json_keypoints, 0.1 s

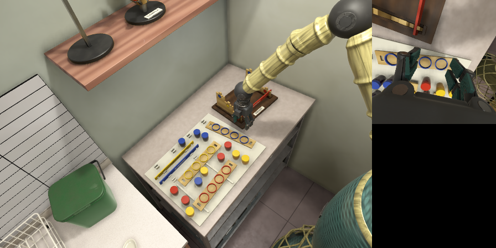R 691 -244 117, 0 -1 -100, -100 9 0, 70. Base. Camera 274 438 1123, 51 -38 -77, -74 -65 -16
{"arm": {"points": [691.1, -242.7, 236.5, 736.2, -247.9, 116.6, 646.3, -240.2, 116.4]}, "base": [0.0, 0.0, 0.000]}

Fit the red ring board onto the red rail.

{"arm": {"points": [680.0, -189.7, 237.4, 725.5, -193.5, 117.6, 635.5, -186.6, 117.2]}, "base": [0.1, 0.0, 0.000]}
